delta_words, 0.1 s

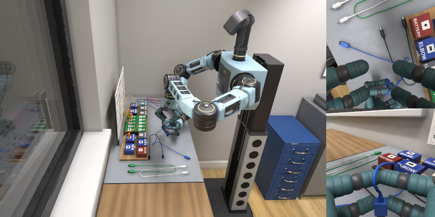R 45 769 1126, -61 8 -79, -79 1 61, 0, tips 19 -5 107, 19 5 107, -19 13 108, -19 -13 108. L 49 652 1040, -4 99 -14, -96 0 28, 24, tips 19 20 109, 19 -20 109, -19 -20 109, -19 20 109. Base. Camera 854, 2 48 88, 100 -4 0

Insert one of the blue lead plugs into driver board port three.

R right 0t500510492i500485486m500482484r500518483 L right 0 open 1t500501501i500500500m500500500r500500500
